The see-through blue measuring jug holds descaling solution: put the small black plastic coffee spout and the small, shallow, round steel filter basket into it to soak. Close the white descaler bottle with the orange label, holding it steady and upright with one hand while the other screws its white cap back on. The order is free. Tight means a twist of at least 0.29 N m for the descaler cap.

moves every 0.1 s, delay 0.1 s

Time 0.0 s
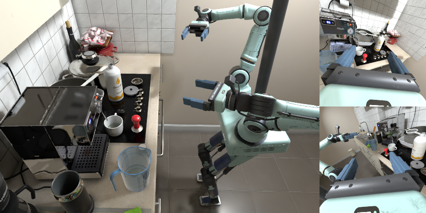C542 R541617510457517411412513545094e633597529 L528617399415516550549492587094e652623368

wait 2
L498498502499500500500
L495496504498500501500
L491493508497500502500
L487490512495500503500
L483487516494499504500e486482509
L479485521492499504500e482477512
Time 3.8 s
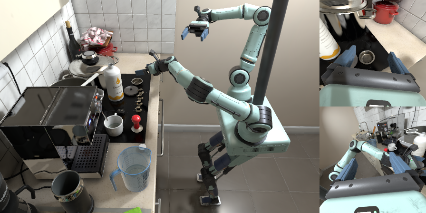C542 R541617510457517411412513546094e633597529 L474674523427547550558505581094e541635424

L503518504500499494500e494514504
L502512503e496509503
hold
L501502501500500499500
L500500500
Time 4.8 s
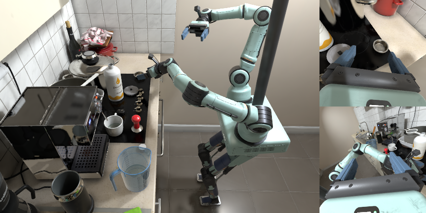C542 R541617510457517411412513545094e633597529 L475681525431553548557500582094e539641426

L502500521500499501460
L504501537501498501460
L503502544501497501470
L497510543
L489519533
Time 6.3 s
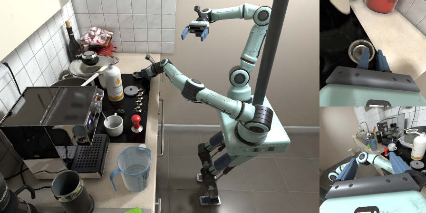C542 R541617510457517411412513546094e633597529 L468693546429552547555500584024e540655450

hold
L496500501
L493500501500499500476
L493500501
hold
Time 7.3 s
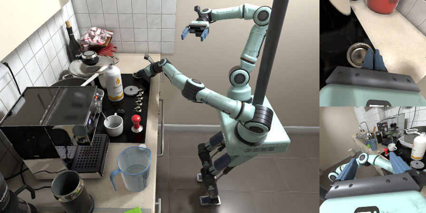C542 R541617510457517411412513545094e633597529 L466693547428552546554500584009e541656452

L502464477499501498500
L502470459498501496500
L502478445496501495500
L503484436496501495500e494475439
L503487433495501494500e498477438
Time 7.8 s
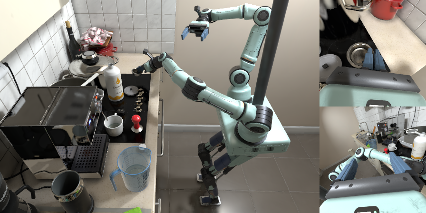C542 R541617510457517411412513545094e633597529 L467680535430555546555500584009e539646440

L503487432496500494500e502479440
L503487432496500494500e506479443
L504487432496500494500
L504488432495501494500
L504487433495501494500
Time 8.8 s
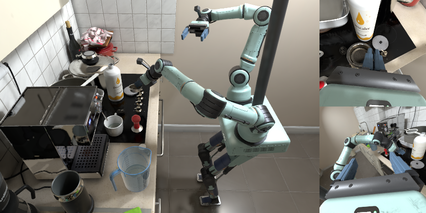C542 R541617510457517411412513545094e633597529 L471669478442571539556500583009e549629394

L503487432496501494500
L503487432496500494500
L503486432496500494500
L503486432496500494500
L503486433495501494500
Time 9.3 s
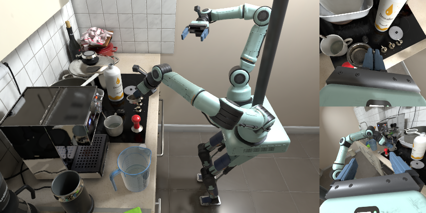C542 R541617510457517411412513545094e633597529 L473663449448578535557500582009e559627379

L503487433495501494500
L504487433496501494500
L504487432496500494500
L504487432496500494500
L503487433495500494500
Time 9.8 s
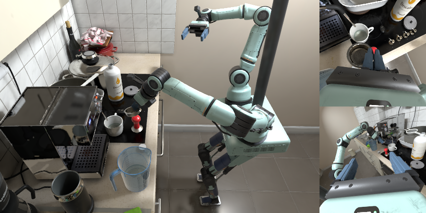C542 R541617510457517411412513545094e633597529 L474657420456584531558500582009e566627371

L503487433496501494500
L503488433496501494500
L504491431495500494500
L504495432494500493500
L504500436494500493500
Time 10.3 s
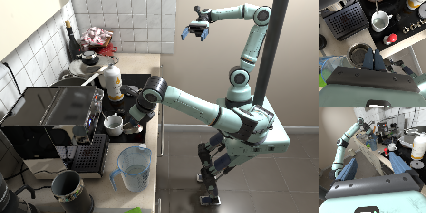C542 R541617510457517411412513545094e633597529 L476652391464589527559500581009e566628370

L503505442494500493500
L503506454495500494500
L502506467496500495500
L501503482
hold
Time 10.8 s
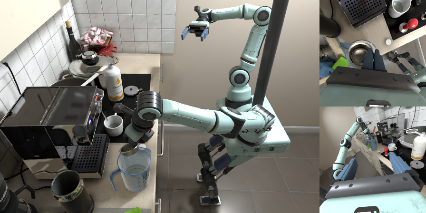C542 R541617510457517411412513546094e633597529 L478653368472594520559500581009e558632376

hold
hold
L500509500499499498500
L501519499497499496500
L501532498495500494500
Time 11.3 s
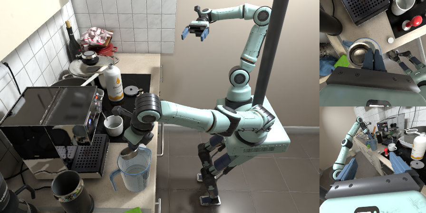C542 R541617510457517411412513546094e633597529 L478653366474595519559500581009e556632377

L502538497494500493500
L502542496494500492500
L503543496494500491500
L503543496494500491500
L502541497494500492500
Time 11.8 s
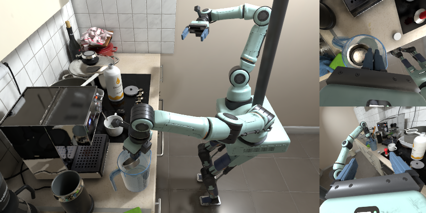C542 R541617510457517411412513545094e633597529 L479669365484598511558500581009e557637372

L502534498495500493500
L501525498496500495500
L501514499
L500506500499500499511
L500501500
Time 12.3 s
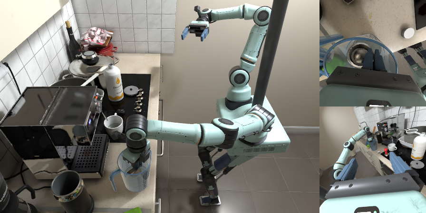C542 R541617510457517411412513546094e633597529 L480683364494600504558500581009e556641371

L500500500
hold
hold
hold
L499489498501500502500
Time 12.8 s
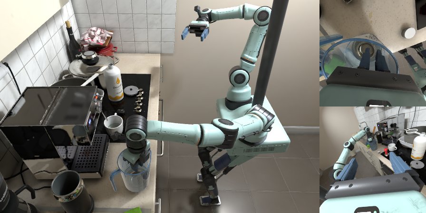C542 R541617510457517411412513546094e633597529 L480683364494600504558500581020e556641371

L498477497503500505500
L497459494506500509500
L496449493509500511500
L496451494509499511500
L496458498507499509500
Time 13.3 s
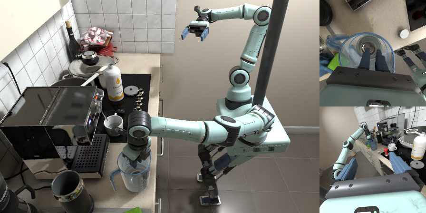C542 R541617510457517411412513545094e633597529 L479672362486598510558500581020e557638372

L496466500505499507500
L496468501504499507500
L495469509504498507500
L493468521504496506500
L491469533504495506500
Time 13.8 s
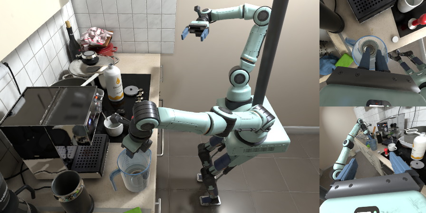C542 R541617510457517411412513545094e633597529 L477656362473595518557500582020e554634379

L490481539504494506500
L490496540503494506500
L491507539503494505510
L490514545503494506500
L488519554503493506500
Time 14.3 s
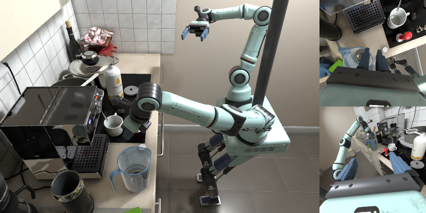C542 R541617510457517411412513545094e633597529 L473649377464591520550501587030e560629375

L486523561504493507500
L486524563504492508507
L485524563504492508500
L485525563503492508500
L485524563504492508500
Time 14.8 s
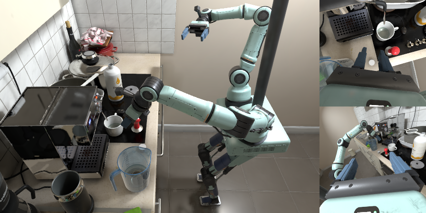C542 R541617510457517411412513545094e633597529 L467658402453586519540502592037e565628372

L485524563504492508506
L485524562504492508500
L485524563503492508500
L486526562503492508500
L486528561503491508500
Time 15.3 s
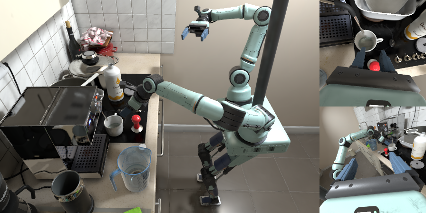C542 R541617510457517411412513546094e633597529 L460669428441579517529501596043e559627379

L487530556503492508500
L488530550503492508500e476514529
L491527540502494507500
L494522529501495505500
L496514517
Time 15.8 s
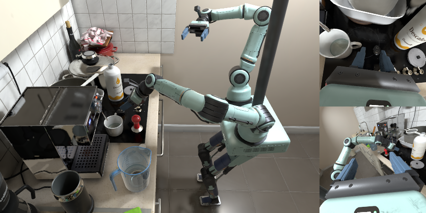C542 R541617510457517411412513546094e633597529 L455681452431571512517500598043e548631392

L498506508
hold
hold
L495507500
L489514501
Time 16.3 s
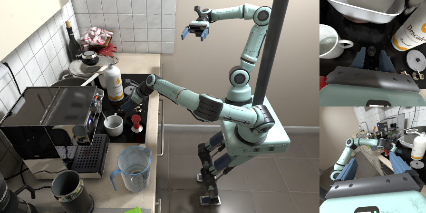C542 R541617510457517411412513546094e633597529 L454685456429569511515500599043e546633395

L484523501501500500500
L483525502501500501500
L486523502
L489519502
L494512500
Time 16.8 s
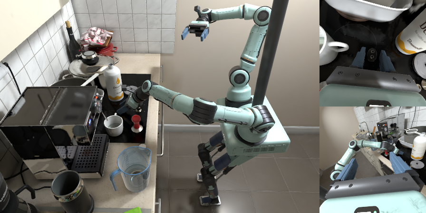C542 R541617510457517411412513546094e633597529 L448693457428569511515499599043e542639398

L497506500
hold
hold
hold
L500500500500500500496
hold
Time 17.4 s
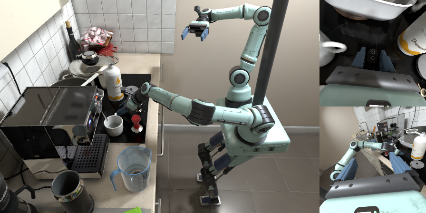C542 R541617510457517411412513546094e633597529 L446696457428569511515500599043e541642398

hold
L500500500500500500496
hold
L500500500500500500496
hold
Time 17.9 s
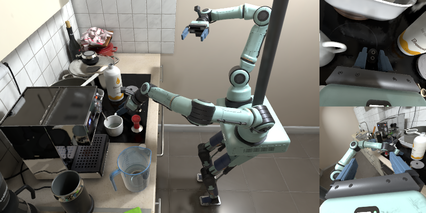C542 R541617510457517411412513545094e633597529 L446696457428569511515500599031e541642398

L500500500500500500496
hold
L500500500500500500496
L500494500
L500484500
L500471498500499499500
L502460493499497498500
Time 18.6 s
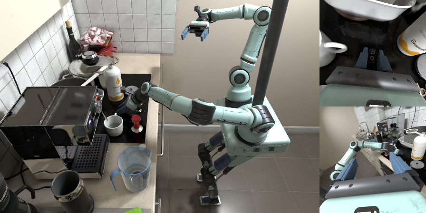C542 R541617510457517411412513545094e633597529 L446694457428569511515499599030e541641398

L504455482499494497500
L508453469499490495500
L511459455500486493500
L515468444501484492500
L517476438502483492500e519483478
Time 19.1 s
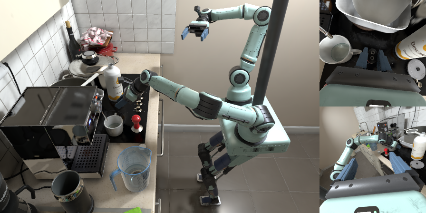C542 R541617510457517411412513545094e633597529 L449676448431573504505500600030e546632397

L517480436502483492500
L517481436502483492500
L517481436502484492500
L518481436502484492500
L518482435502484492500
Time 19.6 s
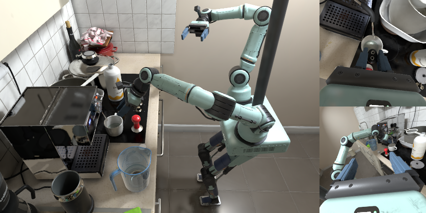C542 R541617510457517411412513545094e633597529 L456667421441580490480497598030e555625389

L518482435502483492500
L518482436502483492500
L519482436502483492500
L519482436502484492500
L519484436502486492500
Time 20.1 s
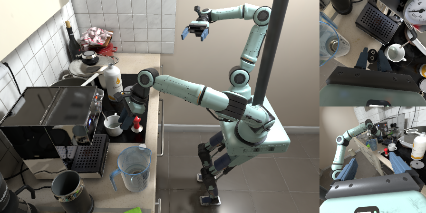C542 R541617510457517411412513545094e633597529 L464659394454587480457498590030e562621384

L519489436503488492500
L518495439503491492500
L517501443504494492500
L514504452504497493500
L511505463503498494500
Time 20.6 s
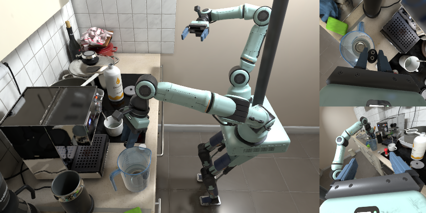C542 R541617510457517411412513545094e633597529 L473654368468592478442500582030e563622380

L507505477502499496500
hold
L501501496
hold
hold
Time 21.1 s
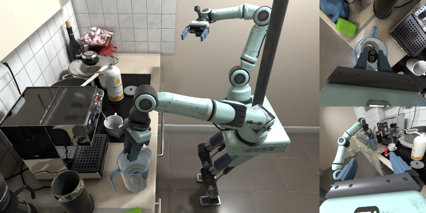C542 R541617510457517411412513545094e633597529 L476656357474595481441500581030e561626378

hold
L501511502502500498500
L502523503504501495500
L503538503506501492500
L503544503507500490500
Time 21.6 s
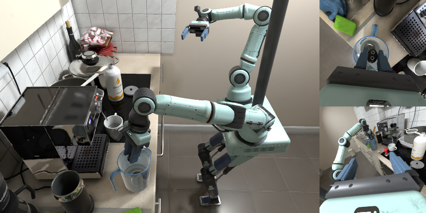C542 R541617510457517411412513546094e633597529 L476660358477596483441500581030e560627378

L504548503508500489500
L504547504508500489500
L504540504507500491500
L503531503505500493500
L502518502503500496500
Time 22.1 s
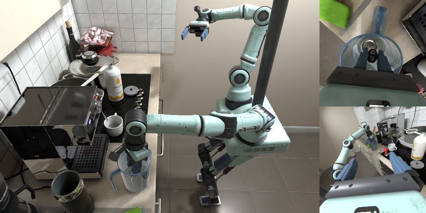C542 R541617510457517411412513546094e633597529 L478679359491599494441500581030e555636376

L501508501502500498511
hold
L500500500
hold
hold
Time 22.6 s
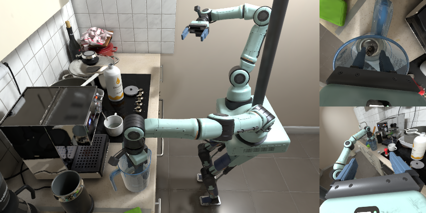C542 R541617510457517411412513546094e633597529 L478683360494600496441499581041e554639376

hold
hold
hold
hold
hold
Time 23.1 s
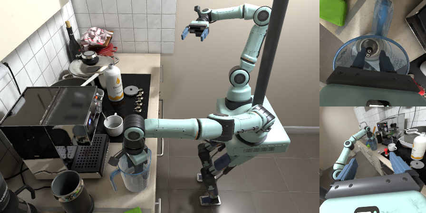C542 R541617510457517411412513545094e633597529 L478683359494600496441499581041e554639376

hold
hold
hold
hold
hold
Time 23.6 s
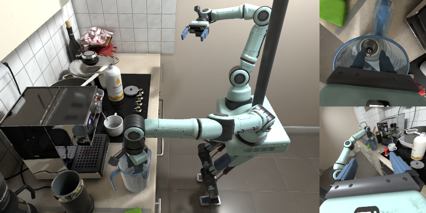C542 R541617510457517411412513545094e633597529 L478683359494600496441499581041e554639376

R499500500
R495501499501501500500
R487504496502502500500
R475508493504504500500
R463512490505505500500e479495499
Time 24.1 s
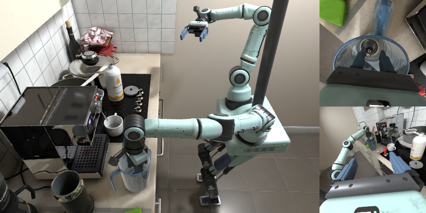C542 R539618510456518412413512547094e633597529 L478683359494600496441499581041e554639376

R452516487507507501500e472494498
R443521485508509501500e467494498
R436526483509511501500e464496501
R432530481510512501500e459498503
R429534479510513501500e456501504
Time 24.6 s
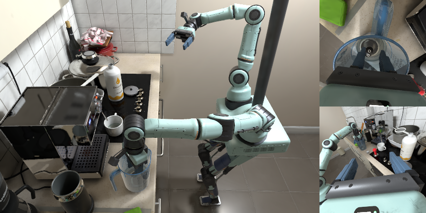C542 R517626503446527420418506558094e621595529 L478683359494600496441499581041e554638376

R429537478509513501500e453504506
R431539478508514501500e452507509
R435539479507515500500
R441537481506516500500
R448535483505516499500e458517515
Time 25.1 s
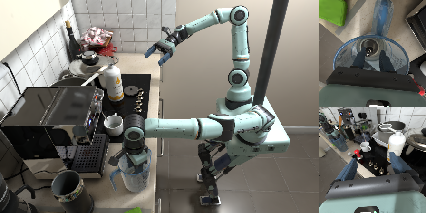C542 R488642494432535436431497572094e601596532 L478683359494600496441499581041e554638376

R456532486504516498500e461519517
R463529491502515497500e465522520
R470523495501515496500e469522520
R476520498501514496500e473522519
R482515500500513496500e478521518
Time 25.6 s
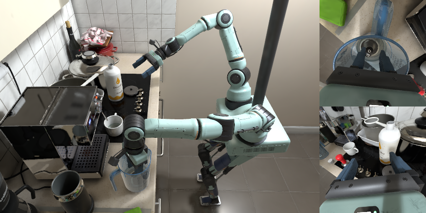C542 R471655489421541454448497585094e584605540 L478683359494600496441499581041e554639376

R487512503500511496500e482519517
R491509504499510495500e486517515
R494506505500508496500e490514512
R497504504500505497500e493510509
R499503503500503498500e496506505
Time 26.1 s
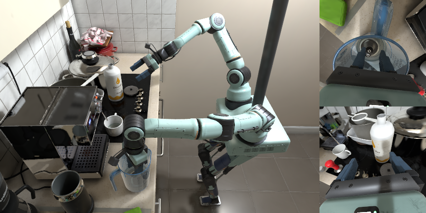C542 R466660490418546466462499592094e576612546 L478683359494600496441499581041e554638376

R500501501
hold
hold
L500498500
R498501499500503501500 L500490500498500502500
R496501498500506503500 L500478499496500505500
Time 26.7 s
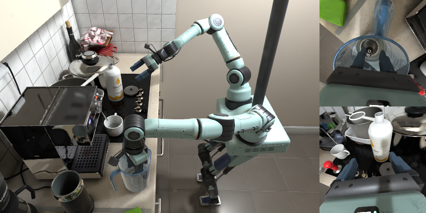C542 R466660490418547468464500593094e576614548 L478683359494600496441499581041e554638376

R493502496500510505500 L499462499493500509500
R491501495500513507500 L499450499492500511500
R489501495499516509500 L499442503491500512500
R488500495499517510500 L501442511491500511500e518472507
R488500494499518511500 L502457529495500506500e512478510
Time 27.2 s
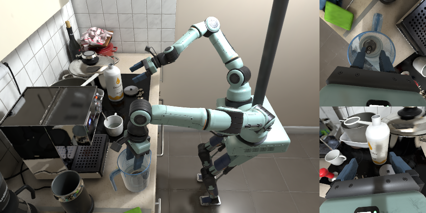C542 R463661489411541480477498597094e570619549 L478667359482598487441500581041e560629376

R489501494499519511500 L505476548500501500500e503486513
R489501494499519511500 L506494561504501495500
R489502495499518510500 L506505565506501492504
R490501496500517509500 L506519561506501490500
R492501496500515508500 L506533553507501490505
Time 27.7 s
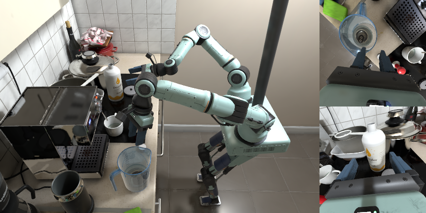C542 R458661487404526505505498600094e557628543 L479656378481597486442500581045e562622381

R494501496500512506500 L505548540507501490500
R496501497500508505500 L504557527507500491506
R498500499500505503500 L504558516506500492500
L503554510505500493500
L502543507504501495500
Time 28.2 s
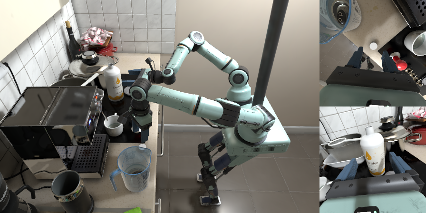C542 R455662485404517521521500598094e549634536 L481675395495600496443500582056e557628381

R500500500 L501531505503501496500
L501517503
hold
hold
L500500500
